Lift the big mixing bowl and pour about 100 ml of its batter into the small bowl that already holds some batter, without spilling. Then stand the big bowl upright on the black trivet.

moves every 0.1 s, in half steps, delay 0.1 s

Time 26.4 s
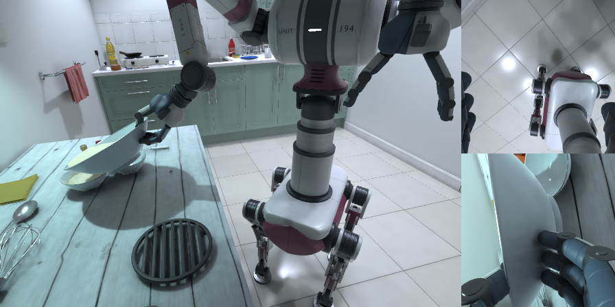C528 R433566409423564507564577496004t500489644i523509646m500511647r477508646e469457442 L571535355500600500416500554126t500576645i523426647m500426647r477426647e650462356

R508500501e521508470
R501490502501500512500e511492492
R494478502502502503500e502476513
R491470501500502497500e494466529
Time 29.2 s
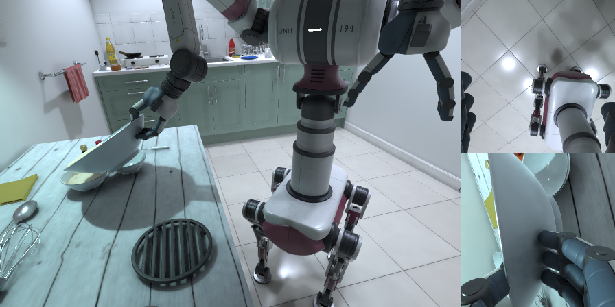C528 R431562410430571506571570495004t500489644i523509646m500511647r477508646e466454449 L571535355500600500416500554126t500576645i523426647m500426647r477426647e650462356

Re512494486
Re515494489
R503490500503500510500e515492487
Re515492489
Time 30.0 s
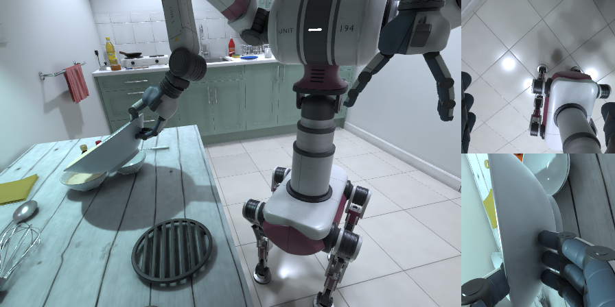C528 R431562409431572506572570495004t500489644i523509646m500511647r477508646e466453449 L571535355500600500416500554126t500576645i523426647m500426647r477426647e650462356

Re513496488
Re513496488
Re513496488
Re513496488
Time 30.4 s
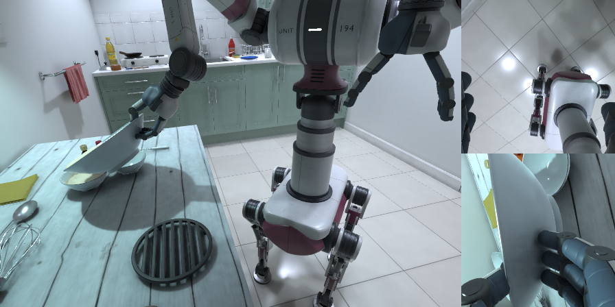C528 R431562409431572506572570495004t500489644i523509646m500511647r477508646e466453449 L571535355500600500416500554126t500576645i523426647m500426647r477426647e650462356

Re512494489
Re513494491
R504490502e512492489
Re513494491
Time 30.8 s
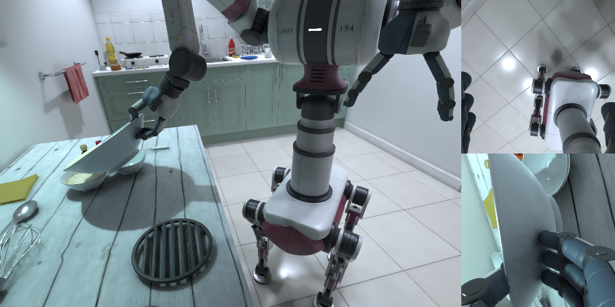C528 R431562409431572506572570495004t500489644i523509646m500511647r477508646e466453449 L571535355500600500416500554126t500576645i523426647m500426647r477426647e650462356

R502490503e510494490
Re513494491
Re515494489
Re516492488
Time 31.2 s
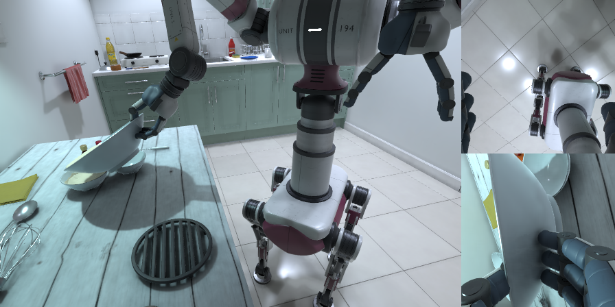C528 R431562410431572506572570495004t500489644i523509646m500511647r477508646e465453450 L571535355500600500416500554126t500576645i523426647m500426647r477426647e650462356

Re516492488
R504490502e515490487
Re514494485
Re513494488
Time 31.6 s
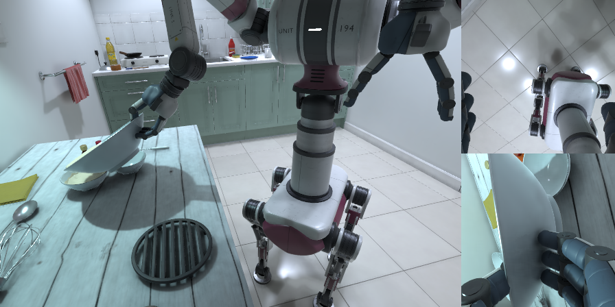C528 R431562410431572506572570495004t500489644i523509646m500511647r477508646e465453450 L571535355500600500416500554126t500576645i523426647m500426647r477426647e650462356

Re513494488
Re515494487
Re515494487
Re515494487
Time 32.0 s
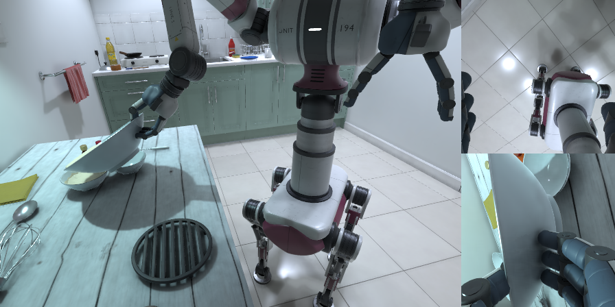C528 R431562410431572506572570495004t500489644i523509646m500511647r477508646e465453450 L571535355500600500416500554126t500576645i523426647m500426647r477426647e650462356

Re515494487
Re513494488
Re515494489
R503490500e515494489
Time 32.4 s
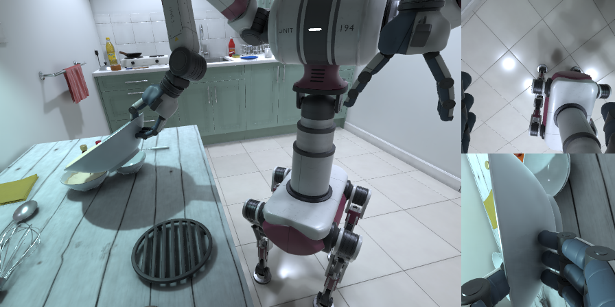C528 R431562410431572506572570495004t500489644i523509646m500511647r477508646e465453450 L571535355500600500416500554126t500576645i523426647m500426647r477426647e650462356

Re515494489
Re515492489
Re515492489
R502488499e513492488
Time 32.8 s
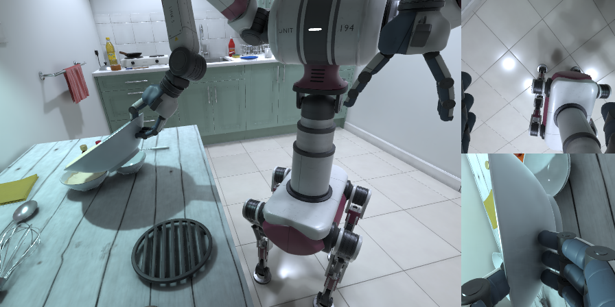C528 R431562410431572506572570495004t500489644i523509646m500511647r477508646e465453450 L571535355500600500416500554126t500576645i523426647m500426647r477426647e650462356

Re513492491
Re513492491
Re515494489
Re515494489
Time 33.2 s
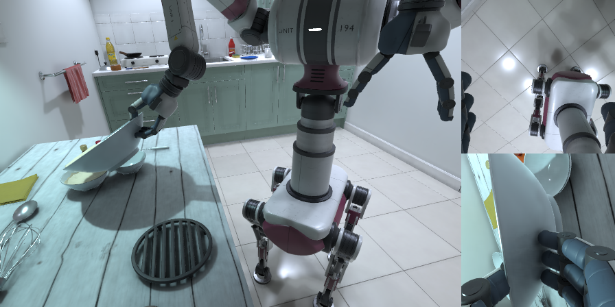C528 R430561410431572506572570495004t500489644i523509646m500511647r477508646e465453450 L571535355500600500416500554126t500576645i523426647m500426647r477426647e650462356

Re515494489
Re515494489
Re515494489
Re515494489
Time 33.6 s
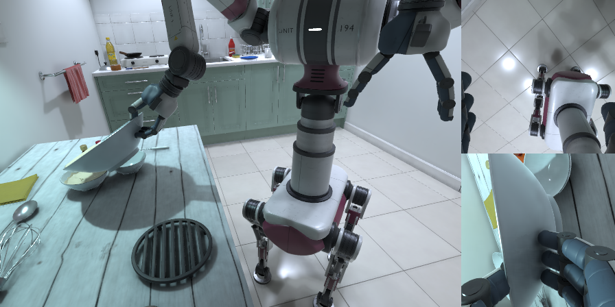C528 R430561410431572506572570495004t500489644i523509646m500511647r477508646e465453450 L571535355500600500416500554126t500576645i523426647m500426647r477426647e650462356

Re515494489
Re513494491
Re513494491
Re513492491
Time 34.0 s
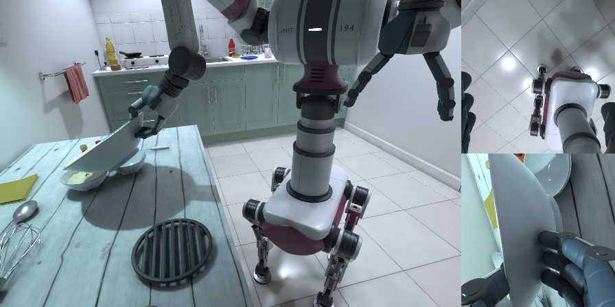C528 R430561410431572506572570495004t500489644i523509646m500511647r477508646e465453450 L571535355500600500416500554126t500576645i523426647m500426647r477426647e650462356

Re513492491
R503490500501500512500e513492493
Re513492493
R503488500e511490492
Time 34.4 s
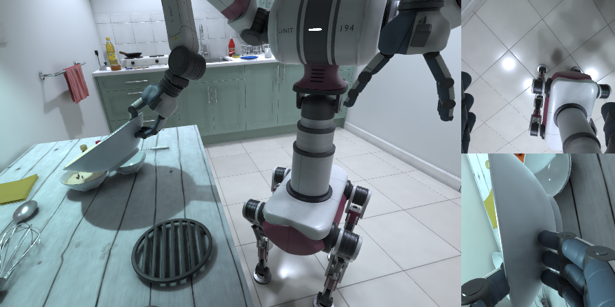C528 R430561410431572506572569495004t500489644i523509646m500511647r477508646e465453450 L571535355500600500416500554126t500576645i523426647m500426647r477426647e650462356

Re513492493
Re513492491
Re515494489
R503492500503502510500e513492488
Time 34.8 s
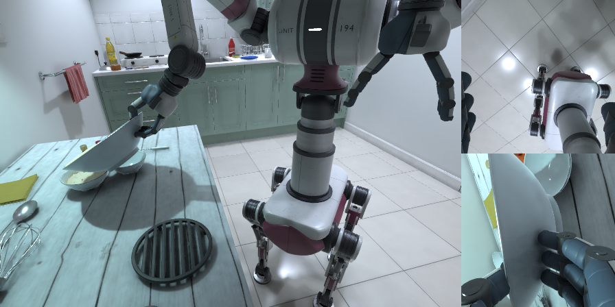C528 R430561410431572505572569495004t500489644i523509646m500511647r477508646e465453451 L571535355500600500416500554126t500576645i523426647m500426647r477426647e650462356

Re515494489
Re512496489 Le500498500
Re513492488
Re515490487
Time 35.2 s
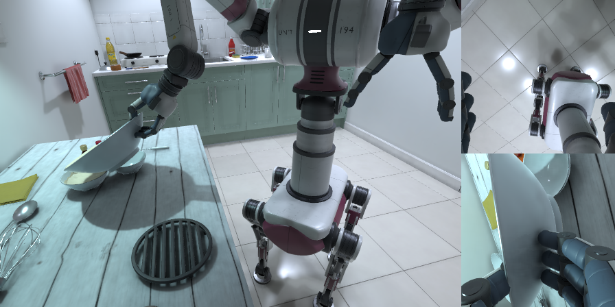C528 R430561410432573506573569495005t500489644i523509646m500511647r477508646e465453451 L571535354500600500416500554126t500576645i523426647m500426647r477426647e650462356

Re515494487
R504492499e516492484
Re516492488
Re515492489
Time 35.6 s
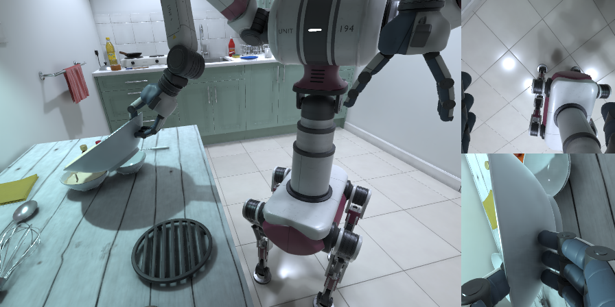C528 R430561410432573506572569495004t500489644i523509646m500511647r477508646e465453451 L571535355500600500416500554126t500576645i523426647m500426647r477426647e650461356

Re513494491
Re513494491
Re513494491
Re513494491
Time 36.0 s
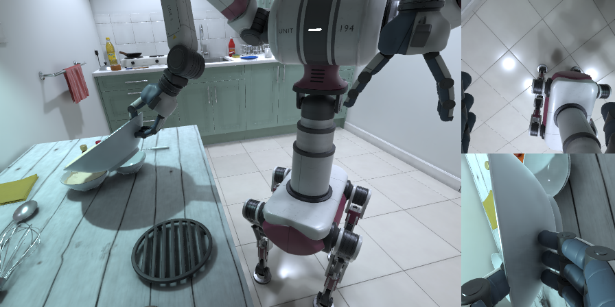C528 R430561410432573506572569495004t500489644i523509646m500511647r477508646e465453451 L571535355500600500416500554126t500576645i523426647m500426647r477426647e650461356

Re513494491
Re513494491
Re513494491
Rt500523487i500484493r500485494e513494491
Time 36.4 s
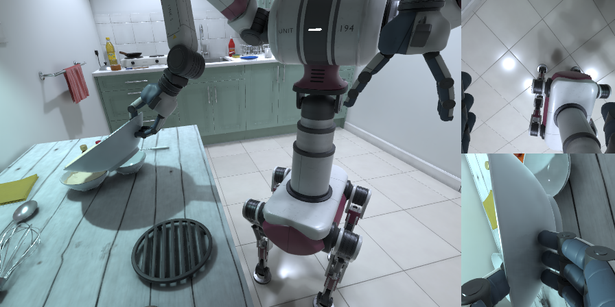C528 R430561410432573506572569495004t500489644i523509646m500511647r477508646e465453451 L571535355500600500416500554126t500576645i523426647m500426647r477426647e650461356

Re513494491
Re513494491
Re513494491
Re513494491
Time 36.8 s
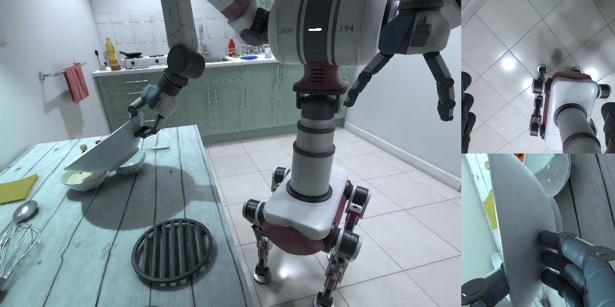C528 R430561410432573506572569495004t500489644i523509646m500511647r477508646e465453451 L571535355500600500416500554126t500576645i523426647m500426647r477426647e650461356

Re513494491
Re513494491
Re513494491
Re513494491
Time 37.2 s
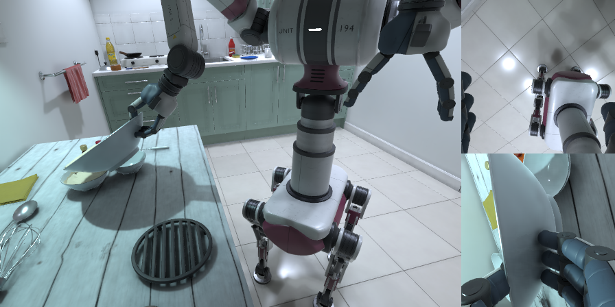C528 R430561410432573506572569495004t500489644i523509646m500511647r477508646e465453451 L571535355500600500416500554126t500576645i523426647m500426647r477426647e650461356

Re513494491
Re513494491
Re513494491
Re513494491
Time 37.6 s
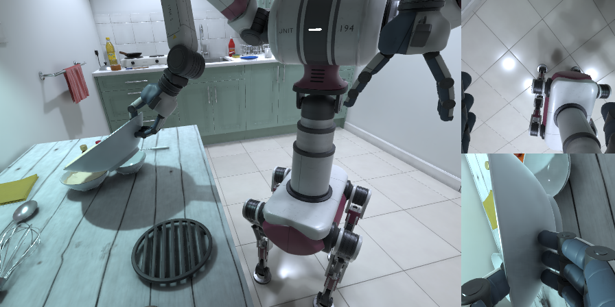C528 R430561410432573506572569495004t500489644i523509646m500511647r477508646e465453451 L571535355500600500416500554126t500576645i523426647m500426647r477426647e650461356

Re513494491
Re513494491
Re513494491
R503490500e513494491
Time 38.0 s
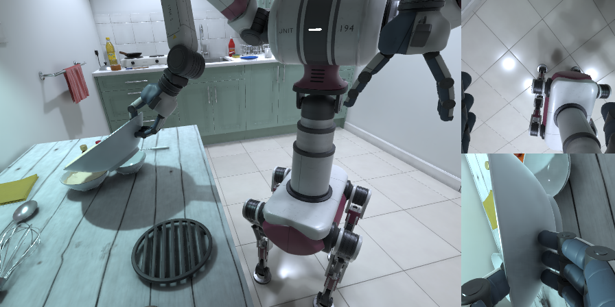C528 R430561410432573506572569495004t500489644i523509646m500511647r477508646e465453451 L571535355500600500416500554126t500576645i523426647m500426647r477426647e650461356

Re513494491
Re513492491
Re513492491
R503490500501500512500e513492491
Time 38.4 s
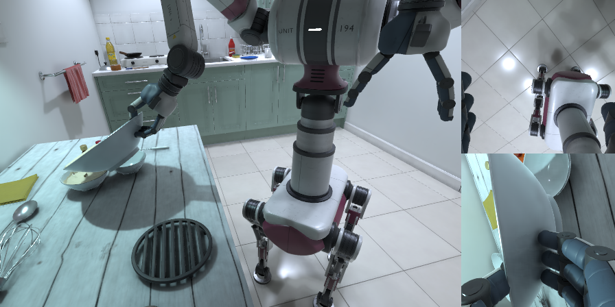C528 R430561410432573506572569495004t500489644i523509646m500511647r477508646e465453451 L571535355500600500416500554126t500576645i523426647m500426647r477426647e650461356

Re513492491
Re513492491
Re513494491
Re513494491
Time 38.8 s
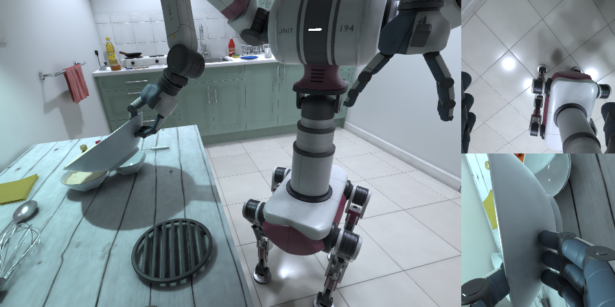C528 R430561410432573506573569495004t500489644i523509646m500511647r477508646e465453451 L571535355500600500416500554126t500576645i523426647m500426647r477426647e650461356

Re513494491
Re513494491
Re513494491
Re513494491
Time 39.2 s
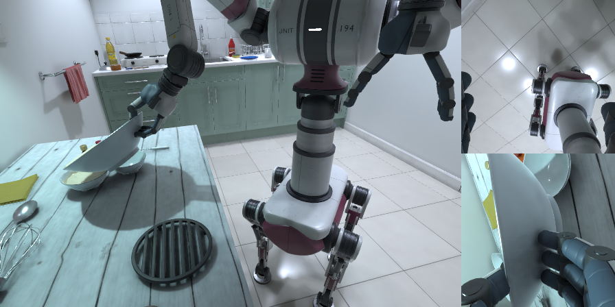C528 R430561410432573506573569495004t500489644i523509646m500511647r477508646e465453451 L571535355500600500416500554126t500576645i523426647m500426647r477426647e650461356

Re513494491
Re513494491
Re513492491
Re513492491
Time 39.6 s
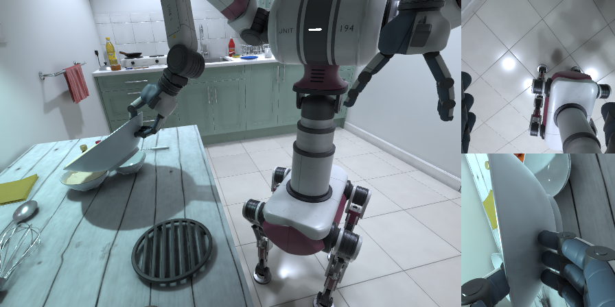C528 R430561410432573506573569495004t500489644i523509646m500511647r477508646e465453451 L571535355500600500416500554126t500576645i523426647m500426647r477426647e650461356

R503490500e513492491
R503488500e511490492
Re510494490
Re513494491
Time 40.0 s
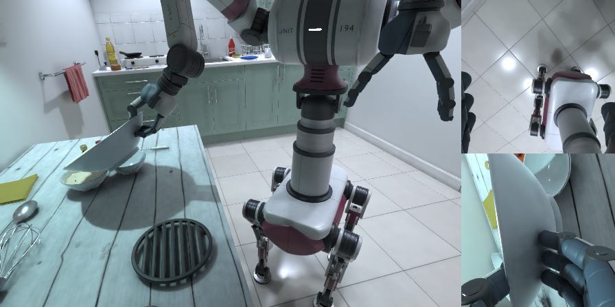C528 R430560410432573506573569495004t500489644i523509646m500511647r477508646e465452452 L571535355500600500416500554126t500576645i523426647m500426647r477426647e650461356

Re515492489
Re515492489
Re515492489
Re515492489
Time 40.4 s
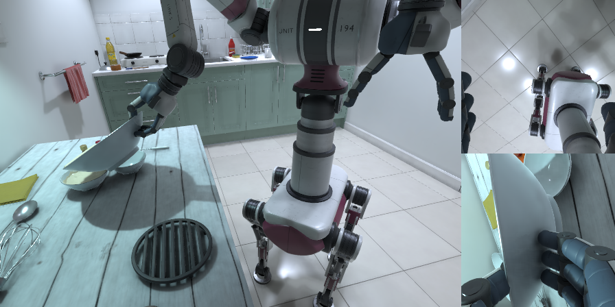C528 R430560410432573506573569495004t500489644i523509646m500511647r477508646e465452452 L571535355500600500416500554126t500576645i523426647m500426647r477426647e650461356

Re515492489
Re515492489
Re515492489
Re515492489
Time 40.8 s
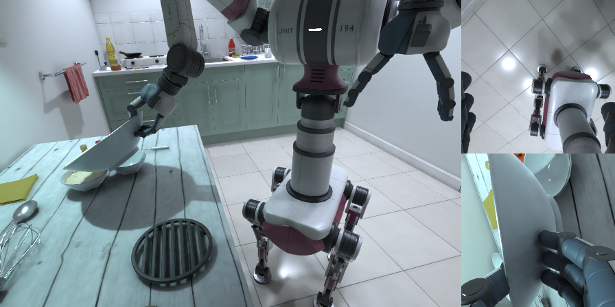C528 R430560410432573506573569495004t500489644i523509646m500511647r477508646e465452452 L571535355500600500416500554126t500576645i523426647m500426647r477426647e650461356

Re515492489
Re515492489
Re515492489
R503490500e515492489
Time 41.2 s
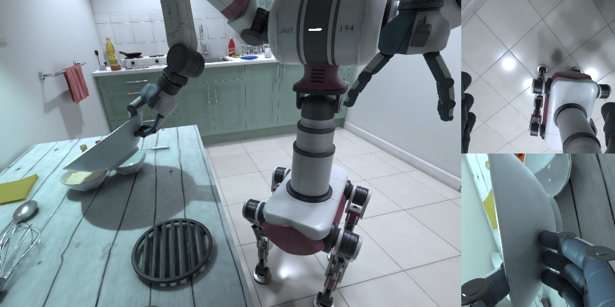C528 R430560410432573506573569495004t500489644i523509646m500511647r477508646e465452452 L571535355500600500416500554126t500576645i523426647m500426647r477426647e650461356

R503490500503500510500e513488491
Re514490492
R503490500e513492491
R503490500501500512500e511492492
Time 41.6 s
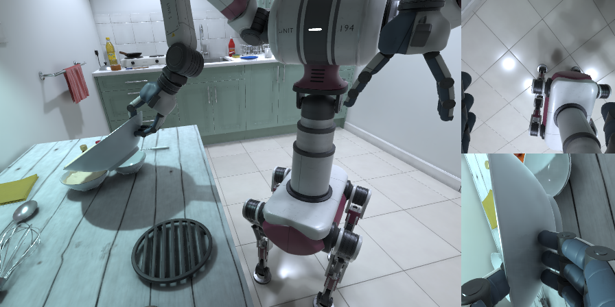C528 R430560410432573506573568495004t500489644i523509646m500511647r477508646e465452452 L571535355500600500416500554126t500576645i523426647m500426647r477426647e650461356

R502488499e511490492
Re514492492
R503490500501502512500e512492489
Re513494491
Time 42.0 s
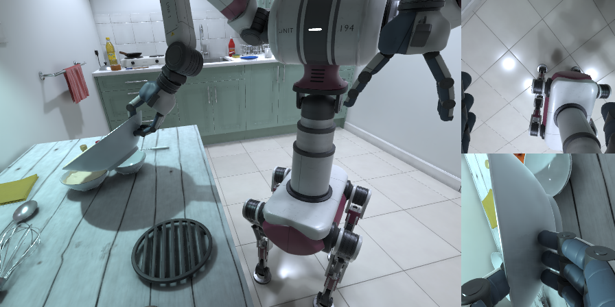C528 R430560410432573505573568495004t500489644i523509646m500511647r477508646e465452453 L571535355500600500416500554126t500576645i523426647m500426647r477426647e650461356

Re515492489
Re515492489
Re515492489
Re515492489
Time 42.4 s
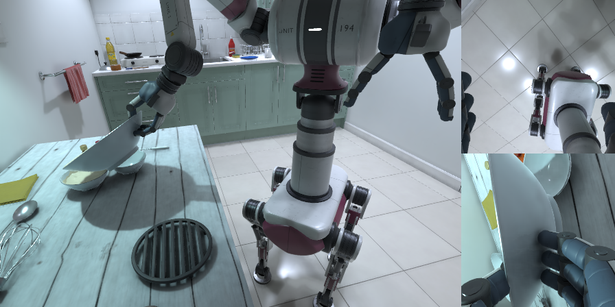C528 R430560410433574506573568495004t500489644i523509646m500511647r477508646e465452453 L571535355500600500416500554126t500576645i523426647m500426647r477426647e650461356

Re515492489
Re515492489
Re515492489
Re515492489
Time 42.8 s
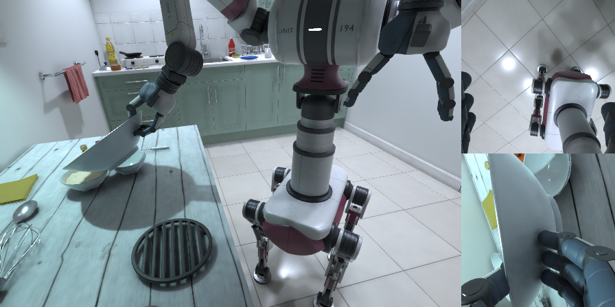C528 R430560410433574506573568495004t500489644i523509646m500511647r477508646e465452453 L571535355500600500416500554126t500576645i523426647m500426647r477426647e650461356

Re515492489
Re515492489
Re515492489
Re515492489
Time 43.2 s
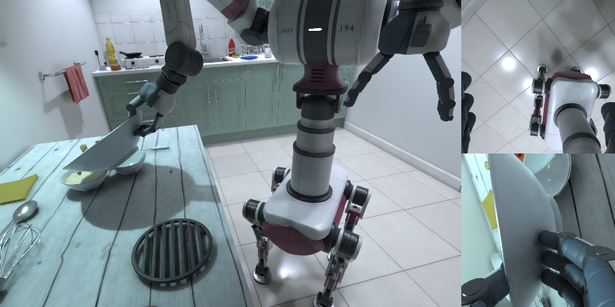C528 R430560410433574506573568495004t500489644i523509646m500511647r477508646e465452453 L571535355500600500416500554126t500576645i523426647m500426647r477426647e650461356

Re515492489
Re515492489
Re515492489
Re515492489
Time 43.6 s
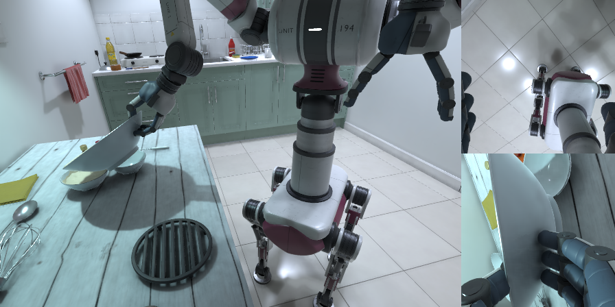C528 R430560410433574506573568495004t500489644i523509646m500511647r477508646e465452453 L571535355500600500416500554126t500576645i523426647m500426647r477426647e650461356

Re515492489
Re515492489
Re515492489
Re515492489
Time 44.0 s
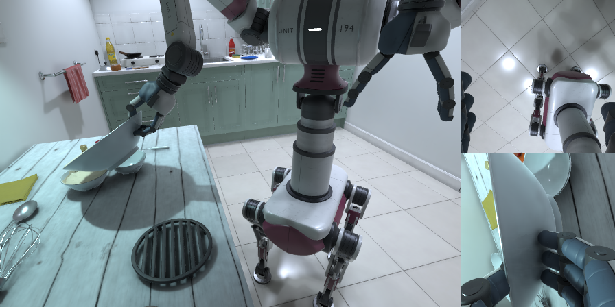C528 R430560410433574506573568495004t500489644i523509646m500511647r477508646e465452453 L571535355500600500416500554126t500576645i523426647m500426647r477426647e650461356

Re515492489
Re515492489
Re515492489
Re515492489
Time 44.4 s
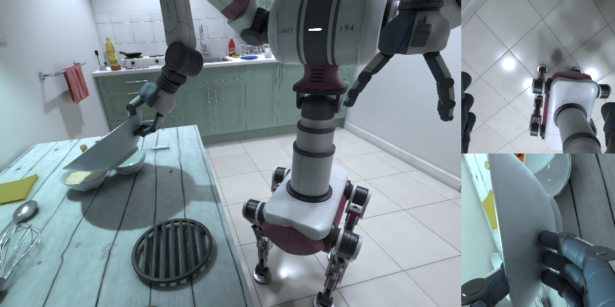C528 R430560410433574506573568495004t500489644i523509646m500511647r477508646e465452453 L571535355500600500416500554126t500576645i523426647m500426647r477426647e650461356

Re515492489
R503490500e513492488
Re513492491
R503490500503500510500e513492488
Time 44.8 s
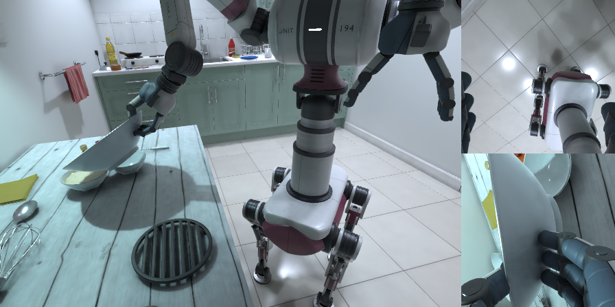C528 R430560410433574506573568495004t500489644i523509646m500511647r477508646e465452453 L571535355500600500416500554126t500576645i523426647m500426647r477426647e650461356

Re513492491
R503490500501500512500e510494490
Re513494491
Re513494488
